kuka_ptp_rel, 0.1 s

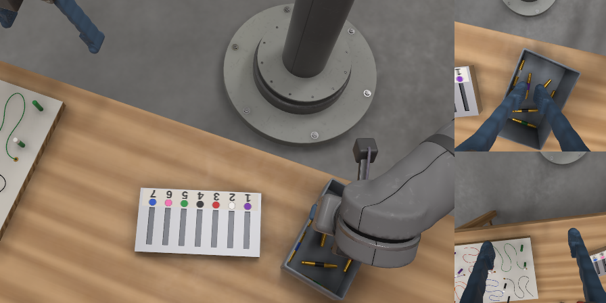R joints 71 52 -61 93 126 -131 80, 556 -341 974, 0 0 -100, -8 100 0, 124. L joints 71 15 -66 51 112 -122 79, 649 155 863, -14 -1 -99, -8 100 0, 12. Camera 817 35 1618, -27 -10 -96, -37 93 1

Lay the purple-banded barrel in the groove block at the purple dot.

L: PTP_REL {A1 -0.49, A2 -0.43, A3 0.02, A4 -0.90, A5 -1.02, A6 1.06, A7 -1.05}
